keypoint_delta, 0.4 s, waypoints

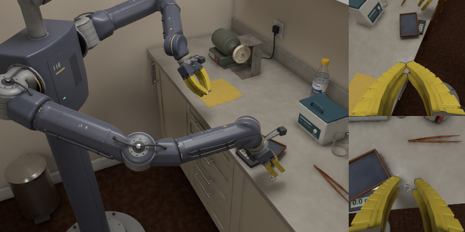R 314 919 890, 52 84 15, 23 3 -97, 33. L 90 819 1235, 50 76 -41, -64 0 -77, 0. Camera 1854, -3 60 80, 100 5 0

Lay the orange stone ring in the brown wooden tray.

R510518506501502486496500494 L500500500497500496503500503
